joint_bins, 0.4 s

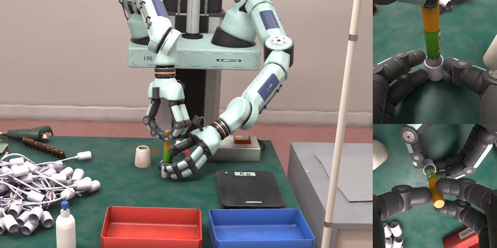R joints -9 78 -8 31 -33 73 -59, 857 -112 120, 20 4 -98, 63 76 16, 2, tips 0 -15 158, 15 10 160, -15 10 160. L joints 17 101 59 45 -36 32 5, 854 -102 31, 41 -78 -47, -89 -46 0, 22, tips 0 22 177, 15 -22 178, -15 -22 178. Torso joints 510. Camera 2502 -143 786, -93 5 -35, 4 100 4

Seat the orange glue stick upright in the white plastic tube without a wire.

131 136 129 119 129 129 126 0 128 128 128 128 128 128 128 128 128 128 128 128 128 128 128 128 12 128 128 128 128 128 128 128 128 128 128
